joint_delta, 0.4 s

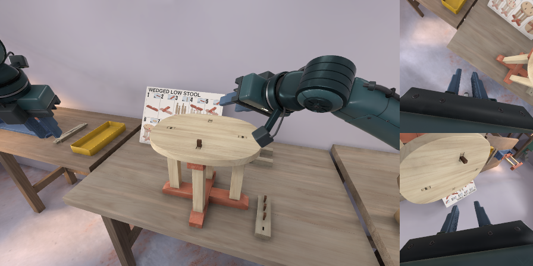R joints 74 59 -51 128 54 -70 -104, 514 -184 405, 84 29 -45, -7 89 45, 36. L joints 104 45 -86 86 87 -89 -146, 575 244 348, 35 -3 -94, -13 -99 -2, 24. Torso joints 368. Base. Camera 117 -19 579, 84 -19 -51, -22 -98 0

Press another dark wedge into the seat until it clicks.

R500500500500500501500500 L500499500499500500500500 B505512513
